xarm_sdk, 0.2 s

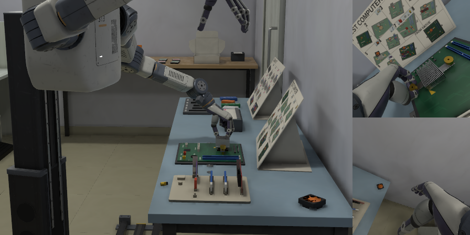R 451 18 1336, 0 0 -100, 100 0 0, 96, tips 15 -12 123, 21 106 124, 4 106 125, -13 107 122, -28 104 102. L 310 711 848, 0 0 -100, -99 -16 -1, 12, tips 19 -32 124, 26 -60 126, 5 -59 125, -10 -43 56, -22 -42 51. Base. Camera 749 -1410 1431, -28 93 -23, 96 29 0
right.set_servo_cartesian([451.0, 17.7, 1336.1, 180.0, 0.0, 90.0])
right.set_gripper_position(850)
right.move_thumb(14.9, -12.0, 123.1)
right.move_index(21.1, 105.6, 124.2)
right.move_middle(3.9, 106.3, 125.3)
right.move_ring(-12.6, 106.7, 121.6)
right.move_little(-28.1, 104.4, 102.2)
left.set_servo_cartesian([310.3, 711.3, 848.0, -179.7, 0.1, -80.6])
left.set_gripper_position(108)
left.move_thumb(18.9, -32.4, 124.4)
left.move_index(25.8, -60.0, 125.7)
left.move_middle(5.5, -59.4, 124.8)
left.move_ring(-10.4, -43.3, 55.6)
left.move_little(-21.9, -41.7, 50.7)
base.move(0.0, 0.0, 0.0)

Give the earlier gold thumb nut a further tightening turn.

right.set_servo_cartesian([450.9, 17.2, 1335.8, 180.0, 0.0, 90.0])
left.set_servo_cartesian([310.4, 709.5, 848.6, -179.7, 0.0, -81.0])
left.set_gripper_position(168)
left.move_thumb(18.4, -27.9, 124.4)
left.move_index(25.8, -65.5, 125.7)
left.move_middle(5.5, -64.3, 124.8)
left.move_ring(-10.6, -43.6, 55.4)
left.move_little(-21.4, -41.3, 51.5)
base.move(0.0, 0.2, 0.0)
